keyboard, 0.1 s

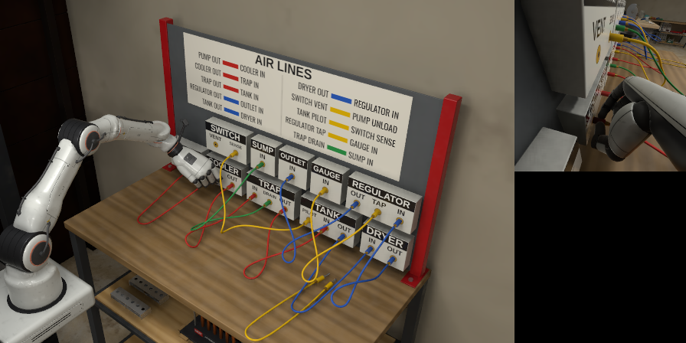R -170 1189 1840, 32 87 36, 74 0 -67, 0, tips 23 51 154, 26 79 156, 9 64 89, -15 61 79, -31 59 72. Base. Camera 1251, 0 53 85, 100 0 0

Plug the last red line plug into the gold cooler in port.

> f1
